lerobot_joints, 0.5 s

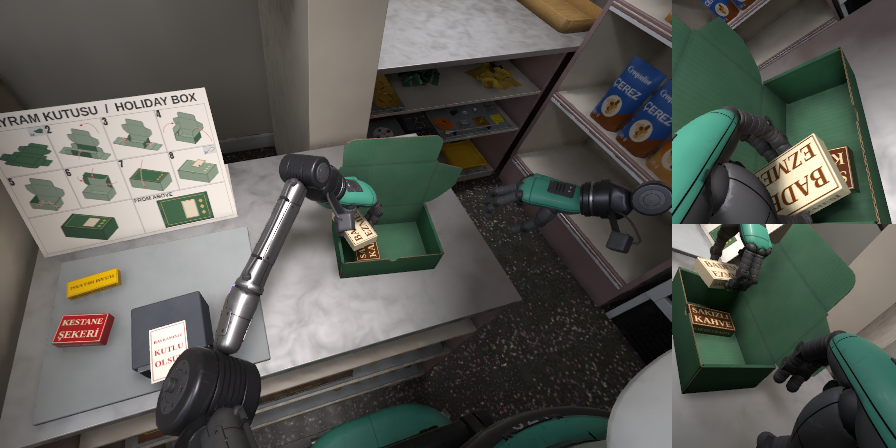R joints 26 99 -41 125 115 -18 -34, 428 -263 163, 21 20 -96, 71 64 29, 46, tips 15 17 124, 24 77 126, 6 77 125, -10 40 66, -21 39 60. L joints 52 21 -43 84 69 -78 -37, 521 14 115, -1 -1 -100, -21 98 -1, 50, tips 15 -13 124, 24 -78 125, 6 -78 125, -10 -43 56, -22 -42 51. Torso joints 284. Base. Camera 148 205 696, 54 -21 -81, -29 -95 5
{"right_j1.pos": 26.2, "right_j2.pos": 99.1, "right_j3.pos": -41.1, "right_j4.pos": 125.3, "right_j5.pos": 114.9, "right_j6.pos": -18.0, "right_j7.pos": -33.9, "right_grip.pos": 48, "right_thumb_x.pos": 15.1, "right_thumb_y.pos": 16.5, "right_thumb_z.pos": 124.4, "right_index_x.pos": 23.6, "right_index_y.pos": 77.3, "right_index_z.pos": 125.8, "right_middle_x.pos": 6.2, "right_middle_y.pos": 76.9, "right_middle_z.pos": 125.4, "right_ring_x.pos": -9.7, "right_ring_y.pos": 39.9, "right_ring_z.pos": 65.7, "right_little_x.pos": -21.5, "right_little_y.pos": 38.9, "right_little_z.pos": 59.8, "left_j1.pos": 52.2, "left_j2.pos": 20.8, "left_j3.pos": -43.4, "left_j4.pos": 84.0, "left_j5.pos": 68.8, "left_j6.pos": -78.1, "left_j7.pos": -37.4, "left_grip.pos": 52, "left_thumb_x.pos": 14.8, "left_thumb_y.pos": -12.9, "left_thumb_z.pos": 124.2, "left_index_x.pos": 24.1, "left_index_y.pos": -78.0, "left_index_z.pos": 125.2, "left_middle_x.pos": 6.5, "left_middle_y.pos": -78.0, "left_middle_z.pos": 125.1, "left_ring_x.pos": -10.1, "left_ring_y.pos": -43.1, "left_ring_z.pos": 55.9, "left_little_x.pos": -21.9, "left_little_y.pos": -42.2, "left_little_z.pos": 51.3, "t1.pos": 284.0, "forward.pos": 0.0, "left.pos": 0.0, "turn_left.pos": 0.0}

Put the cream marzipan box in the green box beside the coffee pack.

{"right_j1.pos": 26.3, "right_j2.pos": 99.2, "right_j3.pos": -41.2, "right_j4.pos": 125.3, "right_j5.pos": 115.0, "right_j6.pos": -17.9, "right_j7.pos": -34.1, "right_grip.pos": 48, "right_thumb_x.pos": 15.2, "right_thumb_y.pos": 16.4, "right_thumb_z.pos": 124.4, "right_index_x.pos": 23.4, "right_index_y.pos": 76.8, "right_index_z.pos": 125.9, "right_middle_x.pos": 6.3, "right_middle_y.pos": 76.8, "right_middle_z.pos": 125.4, "right_ring_x.pos": -9.7, "right_ring_y.pos": 40.7, "right_ring_z.pos": 64.9, "right_little_x.pos": -21.3, "right_little_y.pos": 38.9, "right_little_z.pos": 59.8, "left_j1.pos": 60.9, "left_j2.pos": 2.8, "left_j3.pos": -49.4, "left_j4.pos": 63.0, "left_j5.pos": 71.8, "left_j6.pos": -80.1, "left_j7.pos": -54.3, "left_grip.pos": 37, "left_thumb_x.pos": 16.2, "left_thumb_y.pos": -27.7, "left_thumb_z.pos": 122.4, "left_index_x.pos": 22.6, "left_index_y.pos": -69.9, "left_index_z.pos": 124.2, "left_middle_x.pos": 6.2, "left_middle_y.pos": -69.8, "left_middle_z.pos": 123.4, "left_ring_x.pos": -10.2, "left_ring_y.pos": -43.4, "left_ring_z.pos": 55.7, "left_little_x.pos": -21.4, "left_little_y.pos": -41.8, "left_little_z.pos": 51.6, "t1.pos": 284.0, "forward.pos": 0.0, "left.pos": 0.0, "turn_left.pos": 0.0}
